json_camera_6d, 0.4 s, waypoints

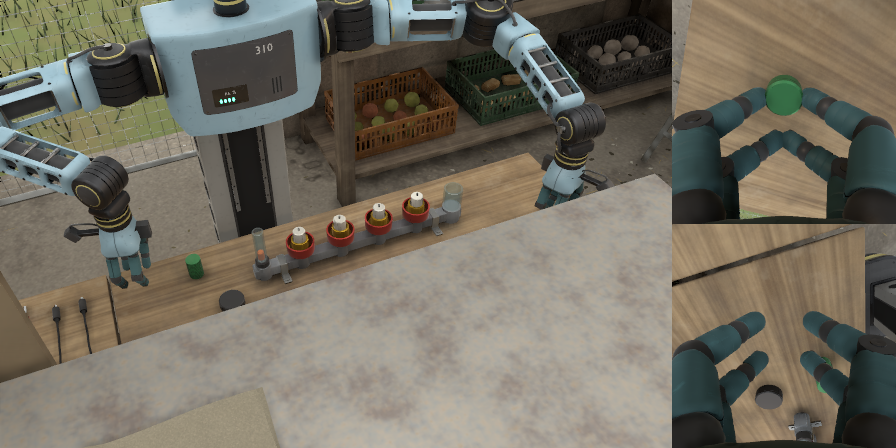R -374 90 1194, 3 71 70, -11 -70 71, 28, tips 19 -22 131, 19 22 131, -19 22 131, -19 -22 131. L 454 -26 1330, 4 71 70, -68 53 -51, 22, tips 19 19 130, 19 -19 131, -19 -6 126, -19 4 126. Base. Camera 1783, -3 -71 -70
{"right": {"position": [-0.374, 0.090, 1.194], "rotation": [-0.993, 0.103, -0.059, -0.114, -0.697, 0.708], "gripper": 0.028, "thumb": [0.019, -0.022, 0.131], "index": [0.019, 0.022, 0.131], "middle": [-0.019, 0.022, 0.131], "ring": [-0.019, -0.022, 0.131]}, "left": {"position": [0.454, -0.026, 1.330], "rotation": [0.733, 0.459, -0.502, -0.679, 0.532, -0.506], "gripper": 0.022, "thumb": [0.019, 0.019, 0.130], "index": [0.019, -0.019, 0.131], "middle": [-0.019, -0.006, 0.126], "ring": [-0.019, 0.004, 0.126]}, "base": [0.000, 0.000, 0.000]}

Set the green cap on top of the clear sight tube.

{"right": {"position": [-0.375, 0.090, 1.194], "rotation": [-0.993, 0.103, -0.059, -0.114, -0.697, 0.708], "gripper": 0.028, "thumb": [0.019, -0.021, 0.130], "index": [0.019, 0.022, 0.131], "middle": [-0.019, 0.022, 0.131], "ring": [-0.019, -0.022, 0.131]}, "left": {"position": [0.312, -0.048, 1.278], "rotation": [0.734, 0.461, -0.500, -0.679, 0.533, -0.506], "gripper": 0.007, "thumb": [0.019, -0.003, 0.121], "index": [0.019, 0.013, 0.114], "middle": [-0.019, 0.010, 0.117], "ring": [-0.019, -0.012, 0.117]}, "base": [0.000, 0.000, 0.000]}
